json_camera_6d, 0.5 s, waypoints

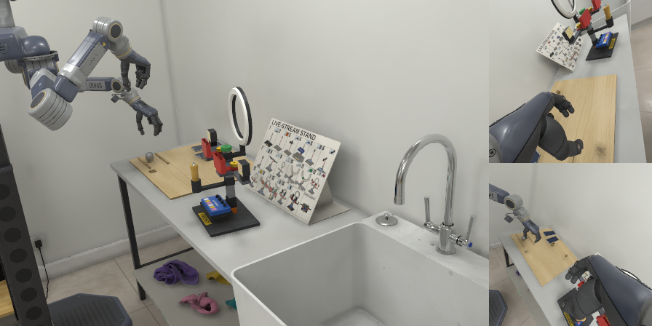R -370 -259 1687, -7 89 45, 56 -34 75, 35, tips 15 22 124, 23 71 126, 7 72 126, -10 41 66, -21 39 60. L -411 -133 2174, 8 93 35, -94 -5 33, 51, tips 15 -14 124, 24 -80 125, 6 -80 125, -10 -40 66, -22 -39 60. Base. Camera 828, -8 -93 -36
{"right": {"position": [-0.370, -0.259, 1.687], "rotation": [-0.823, -0.304, 0.480, 0.564, -0.338, 0.754], "gripper": 0.035, "thumb": [0.015, 0.022, 0.124], "index": [0.023, 0.071, 0.126], "middle": [0.007, 0.072, 0.126], "ring": [-0.010, 0.041, 0.066], "little": [-0.021, 0.039, 0.060]}, "left": {"position": [-0.411, -0.133, 2.174], "rotation": [-0.329, 0.353, -0.876, -0.941, -0.048, 0.334], "gripper": 0.051, "thumb": [0.015, -0.014, 0.124], "index": [0.024, -0.080, 0.125], "middle": [0.006, -0.080, 0.125], "ring": [-0.010, -0.040, 0.066], "little": [-0.022, -0.039, 0.060]}, "base": [0.000, 0.000, 0.000]}

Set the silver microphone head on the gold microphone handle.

{"right": {"position": [-0.370, -0.259, 1.687], "rotation": [-0.823, -0.303, 0.480, 0.564, -0.338, 0.754], "gripper": 0.035, "thumb": [0.015, 0.022, 0.124], "index": [0.023, 0.071, 0.126], "middle": [0.007, 0.072, 0.126], "ring": [-0.010, 0.041, 0.065], "little": [-0.021, 0.039, 0.060]}, "left": {"position": [-0.447, -0.096, 2.322], "rotation": [0.248, 0.326, -0.912, -0.966, 0.156, -0.207], "gripper": 0.052, "thumb": [0.015, -0.013, 0.124], "index": [0.024, -0.080, 0.125], "middle": [0.006, -0.080, 0.125], "ring": [-0.010, -0.040, 0.066], "little": [-0.021, -0.039, 0.060]}, "base": [0.000, 0.000, 0.000]}
